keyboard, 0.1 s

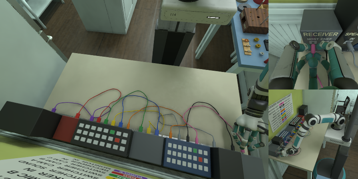R 479 674 -1, -19 55 -81, -48 67 57, 23, tips 0 -28 146, 27 -9 147, 4 9 144, 12 -17 93, -10 -1 144. Base. Camera 735, -6 91 41, 100 7 0

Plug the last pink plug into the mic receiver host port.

> a1 s3 x15
